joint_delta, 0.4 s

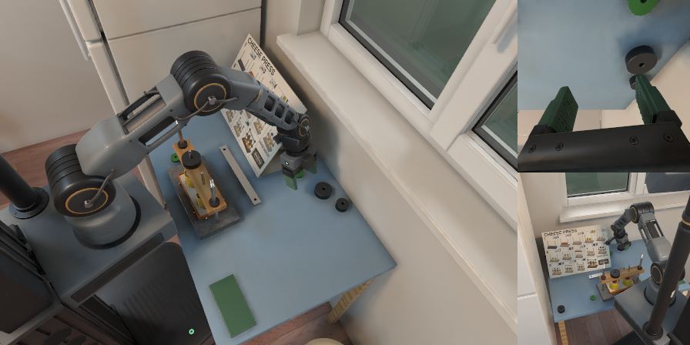R joints 14 56 83 -30 40 -81, 572 -185 108, 0 -33 -94, 100 1 0, 78. Torso joints 572. Base. Camera 44 -526 965, 42 41 -81, 74 -68 3

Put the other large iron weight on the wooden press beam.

R530682210543581402500 B500500500
